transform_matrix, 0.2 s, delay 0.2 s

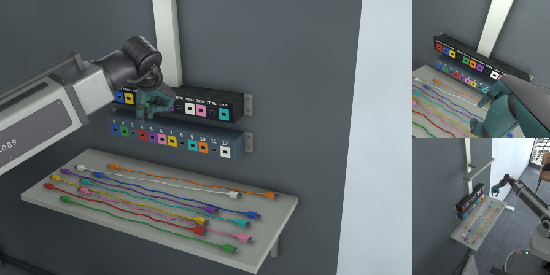R 619 -120 322, -9 30 -95, 100 5 -8, 10, tips 15 26 122, 15 66 123, 6 37 87, -9 31 78, -18 32 71. Base. Camera -254 -810 820, 76 45 -46, 49 -87 -5
matrix: -0.021 0.996 -0.086 0.619 0.953 0.046 0.299 -0.120 0.301 -0.076 -0.950 0.322; gripper: 0.010; thumb: 0.015 0.026 0.122; index: 0.015 0.066 0.123; middle: 0.006 0.037 0.087; ring: -0.009 0.031 0.078; little: -0.018 0.032 0.071
base: 0.000 0.000 0.000

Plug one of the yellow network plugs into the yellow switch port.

matrix: -0.022 0.994 -0.109 0.626 0.927 0.061 0.370 -0.035 0.375 -0.093 -0.922 0.264; gripper: 0.009; thumb: 0.015 0.028 0.122; index: 0.015 0.067 0.123; middle: 0.007 0.037 0.087; ring: -0.009 0.032 0.078; little: -0.018 0.032 0.072
